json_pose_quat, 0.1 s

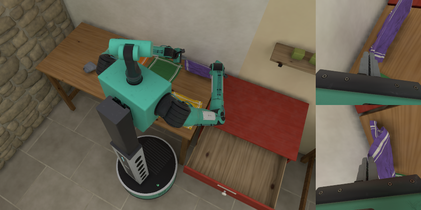R 763 -105 987, 55 33 -77, -81 -1 -58, 2. L 716 137 985, 68 -30 -67, -71 -49 -51, 2. Base. Camera -387 -556 2385, 38 36 -85, 64 -77 -4
{"right": {"position": [0.763, -0.105, 0.987], "rotation": [0.323, -0.704, 0.624, -0.102], "gripper": 0.002}, "left": {"position": [0.716, 0.137, 0.985], "rotation": [0.069, -0.765, 0.500, -0.400], "gripper": 0.002}, "base": [0.000, 0.000, 0.000]}

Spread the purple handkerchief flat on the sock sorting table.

{"right": {"position": [0.737, -0.110, 0.967], "rotation": [0.324, -0.704, 0.623, -0.104], "gripper": 0.005}, "left": {"position": [0.689, 0.131, 0.965], "rotation": [0.083, -0.764, 0.506, -0.391], "gripper": 0.000}}
